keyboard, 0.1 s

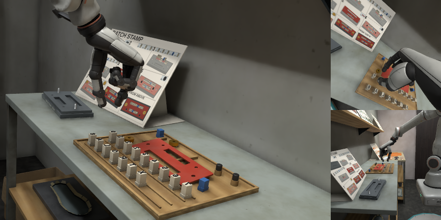R -106 255 936, 0 100 0, 82 0 58, 9, tips 29 43 177, 30 90 178, 7 58 91, -14 54 83, -27 45 87. Base. Camera 388, 3 27 96, 99 -12 0

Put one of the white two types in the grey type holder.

> x1
